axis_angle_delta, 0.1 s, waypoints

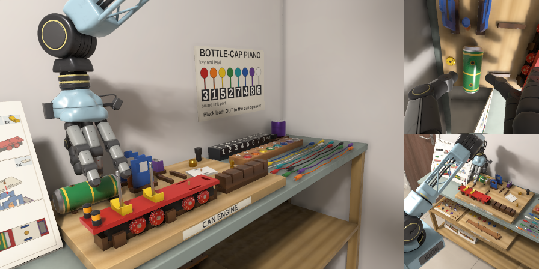R 851 277 107, 0 1 -100, -99 -12 0, 61, tips 0 -43 176, 30 124 158, 0 41 178, -30 124 157. Camera 229 402 280, 80 -57 -19, -59 -81 -6

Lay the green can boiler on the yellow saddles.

position: 0.0 0.1 -1.3; rotation: 0.95 0.26 -0.16 1.1; gripper: 6.2; thumb: 0.0 0.0 0.0; index: 0.0 0.0 0.0; middle: 0.0 0.1 0.0; ring: 0.0 0.0 0.1
